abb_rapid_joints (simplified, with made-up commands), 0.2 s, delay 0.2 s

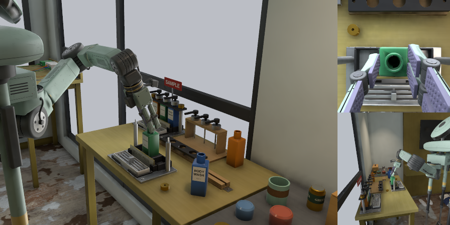R joints -26 114 66 128 81 94 -92, 545 -261 141, 39 -10 -91, -26 -97 0, 37. Torso joints 563. Camera -271 -987 545, 75 59 -32, 62 -78 2
MoveAbsJ [-26.3,113.6,65.9,128.4,80.8,93.5,-91.6], v10, fine, tool0;
g_MoveTo 36.6;
Set_torso [562.7];

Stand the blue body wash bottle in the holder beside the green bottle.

MoveAbsJ [-21.0,113.9,63.2,123.0,79.4,96.9,-88.0], v150, fine, tool0;
g_MoveTo 45.6;
Set_torso [563.7];
